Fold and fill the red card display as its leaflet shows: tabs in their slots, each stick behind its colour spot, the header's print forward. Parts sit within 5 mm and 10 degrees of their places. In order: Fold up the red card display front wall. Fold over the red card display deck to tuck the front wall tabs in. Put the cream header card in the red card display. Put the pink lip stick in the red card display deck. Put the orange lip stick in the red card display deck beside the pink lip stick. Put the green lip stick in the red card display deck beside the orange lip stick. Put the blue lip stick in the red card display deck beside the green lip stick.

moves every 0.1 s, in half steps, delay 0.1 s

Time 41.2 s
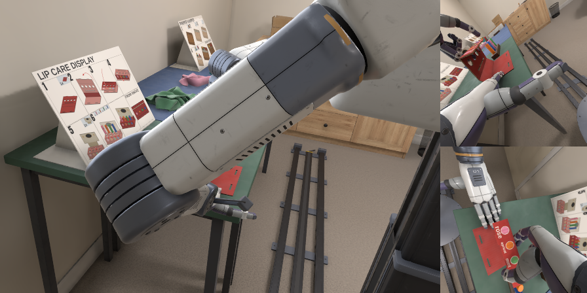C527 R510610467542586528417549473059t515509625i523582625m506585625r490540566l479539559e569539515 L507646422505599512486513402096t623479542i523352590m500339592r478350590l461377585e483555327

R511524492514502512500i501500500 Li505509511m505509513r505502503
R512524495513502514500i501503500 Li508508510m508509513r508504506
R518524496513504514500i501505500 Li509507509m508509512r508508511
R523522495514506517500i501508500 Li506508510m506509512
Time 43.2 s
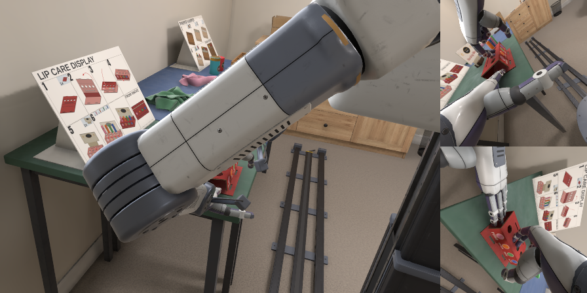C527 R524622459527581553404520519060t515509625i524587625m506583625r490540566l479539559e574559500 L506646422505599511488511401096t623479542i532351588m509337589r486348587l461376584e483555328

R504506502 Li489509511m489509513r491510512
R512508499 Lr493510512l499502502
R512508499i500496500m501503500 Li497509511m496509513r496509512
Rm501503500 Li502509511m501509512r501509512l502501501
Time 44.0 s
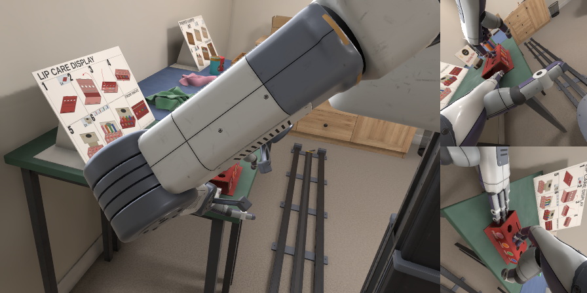C527 R526622458527581553404520519061t515509625i524586625m506585625r490540566l479539559e575560500 L506646422504599511486512402096t623479542i528351589m505338590r483348588l462377585e483555328

Ri500494500 Li502509511m504509512r500509512l499500499
Ri500494500 Li497509511m498509513r493509512l497500500
Li492508511m492509513r491510512l498500500
Li489508511m489509513r491510512l499501501
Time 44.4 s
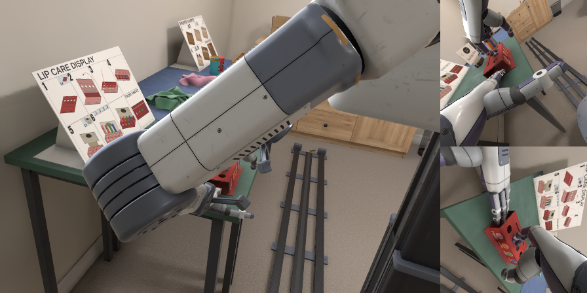C527 R526622458527581553404520519060t515509625i524585626m507585625r490540566l479539559e575560500 L506646422505599511488512401096t623479542i532351588m509337589r487348587l462376584e483555328

Ri499494500 Li489509510m489509512r491510512l501500501
Ri499494499m500502501 Li491509511m491509513r491510512
R496502503 Li496509511m496509513r494510512l501501501
R496500503 Li502508511m502509513r498509512l500501500
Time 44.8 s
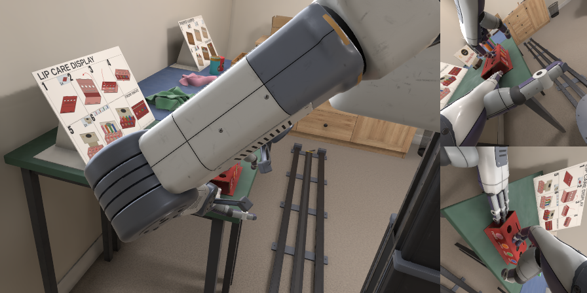C527 R526622458527581553404520519060t515509625i524584626m507585625r490540566l479539559e575560500 L507647421505599511485512402096t623479542i522350588m499337589r478348587l461376584e483555328

Li508509512m508508513r503509512l499499499
Li509509512m511509513r506509512l498500500
Li509509512m511509513r506509512l499501501
Ri500496500 Li508510512m510509513r503509512l501501501
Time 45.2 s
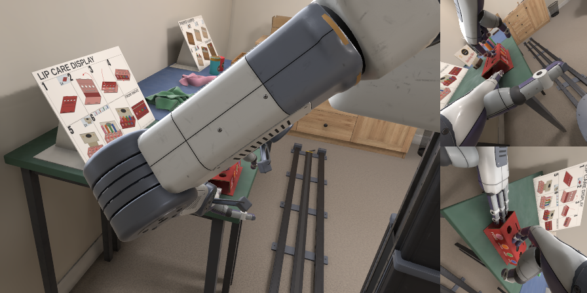C527 R526622458527581553404520519059t515509625i523583625m506584625r490540566l479539559e575560500 L506647422504599511486512402096t623479542i528350588m505337588r483348587l460376584e483554328

Li504509512m506509513r499509512
Ri500497500m500504501 Li499508512m500509513r493509512l501501501
Rm500504500 Li494508511m495509513r491510512l500502502
R496504503 Li491508511m491509513r491510512l499502502
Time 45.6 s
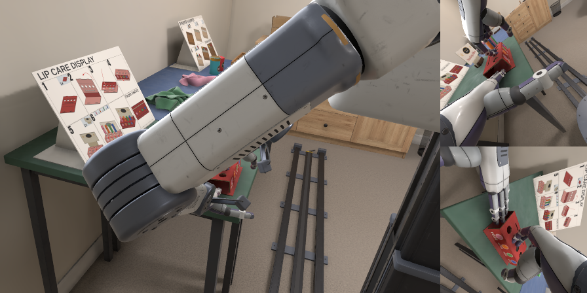C527 R526622458527581553404520519059t515509625i524583625m506584625r490540566l479539559e575560500 L506646422505599511487512401096t623479542i532350588m509337589r487348587l461377585e483554328

R494504503 Li490508511m490509513r491510512l498502502
R493502505m501504501 Lm492509513r491510512
Ri500497500 Li495508511m496509513
R495504504 Li500509512m501509513r497509512l501500501
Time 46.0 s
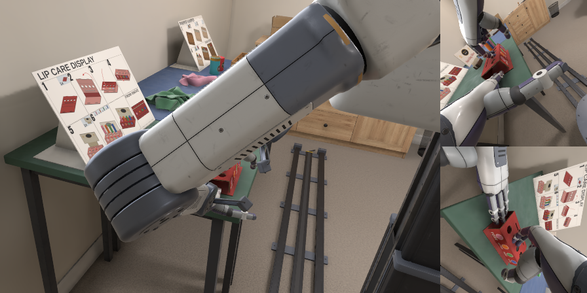C527 R526622458527581553404520519060t515509625i524583625m506584625r490540566l479539559e575560500 L507646422505599511485512402096t623479542i523350589m500338589r479348588l459378586e483555328

Ri499498500 Li505509512m506509513r500509512l503500501
R496504503 Li509509512m510509513r504509512l504499500
Li509509512m511509513r505509512l503499499
Li509509511m511509512r504509512l500497496
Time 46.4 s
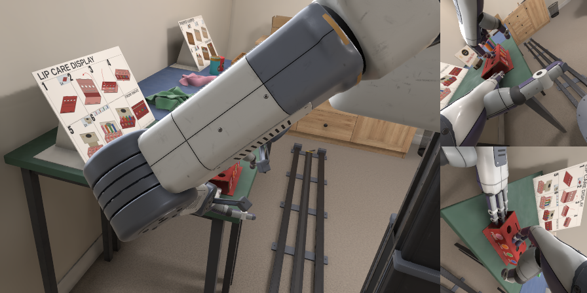C527 R525622458527581553404520519060t515509625i523584625m506584625r490540566l479539559e575560500 L506646422505599511486512402096t623479542i527351589m504338590r481348588l461377586e483554328

Ri500498500 Li505509511m507509512r501509512l498497496
Li501509511m502509512r496509512l497497496
Li496508511m497509512r491510512l498497496
R498506504 Li491508511m492509513r491510512l500500499
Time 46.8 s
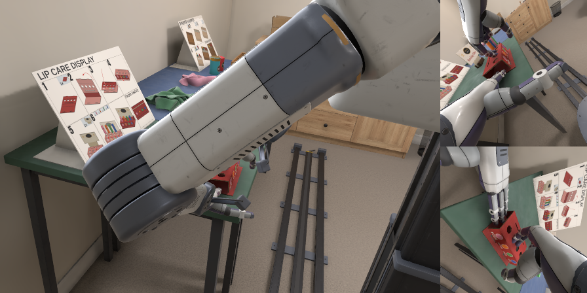C527 R525622458527581553404520519060t515509625i523584625m506584625r490540566l479539559e575560500 L506646422505599512488512402096t623479542i532351590m510339591r487348588l461375582e483554328

Li489508510m490509512r491510512l501501501
R499508502i500498500 Li490508510m491509512r491510512l501500500
Rm500504500 Li494507508l500498497
R499508502 Li499505506m499509512r497510512
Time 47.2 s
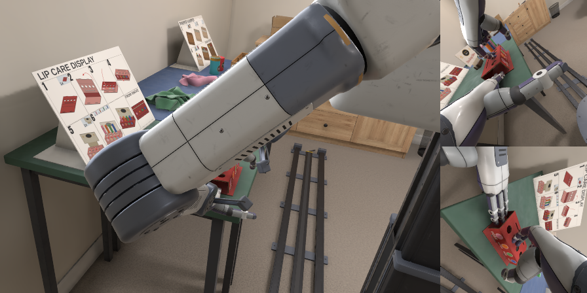C527 R525623458527581553404520519060t515509625i524584625m506585625r490540566l479539559e575560500 L507646422505599512486513402096t623479542i523352591m500339592r478349590l461376585e483555328

R499508502 Li505504505m505509512r502509512
R501508503 Li510502503m509509512r506509512l499498498
Rm501503501 Li510501501m511509512r508509511
Li510501500m511509512r507509511l500499499
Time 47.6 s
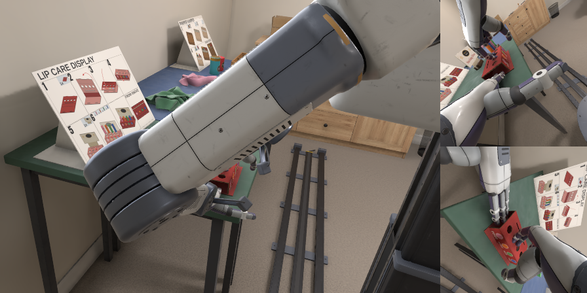C527 R526623458527581553404519519061t515509625i524584625m506585625r490540566l479539559e575560500 L506646422504599512486513402096t623479542i527352591m503339592r481349590l461375583e483554328

Rm501503501 Li506502501m507509512r503509512l501502502
Li501501502m501509513r497509512
Li495501502m495508513r491509512l501502502
R501506503 Li490501502m490509512r491509512
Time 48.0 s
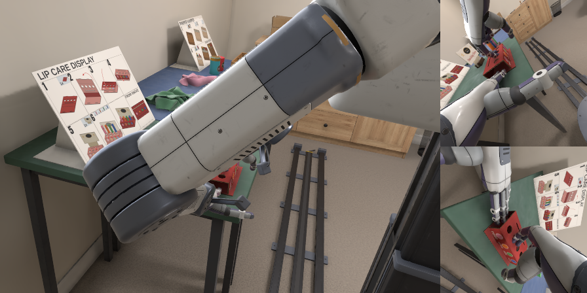C527 R526623458526581553404519519060t515509625i524584625m506585625r490540566l479539559e575560500 L505646422505599511488512402096t623479542i533351589m510338590r487348588l461376584e483555327

R504510502 Li490502503m489509512r491509512
R506514501m502502501 Li490503504m489509512r491510512
R506518501 Li494503504m493509512r493510512
R506516501 Li499504505m497509512r496509512
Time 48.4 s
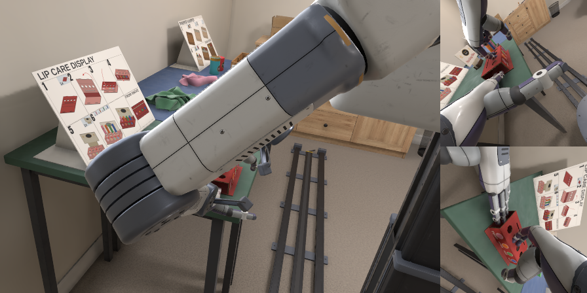C527 R526624458526581553404519519061t515509625i523585625m506585625r490540566l479539559e575560500 L507646422504599512486512402096t623479542i523350589m500338590r479349588l462377585e483555328

R506516501 Li505504507m504508513r501509512
Ri501497501 Li510504506m509508512r505509512
Li509505507m511509512r508508512
Li509509511m511509512r507509512
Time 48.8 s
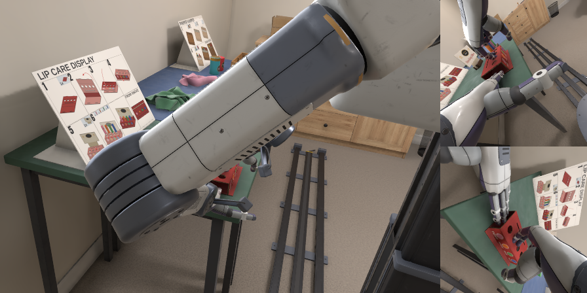C527 R526624458525581553403517519061t515509625i523585626m505585625r490540566l479539559e576561500 L506647421504599511485512402096t623479542i526350588m503337589r481348587l462377585e483555328

Ri501500500m503502502 Lr503509512l498500501
R502500501t500511500i500502499m502501501 Li502509512m503509513r498509512l497501502
R491478500m501501501 Li496508511m497509513r492509512l496502503
R486450501496500495500t500505500i500501500e485484515 Li492508511m492509513r491509512l496502502
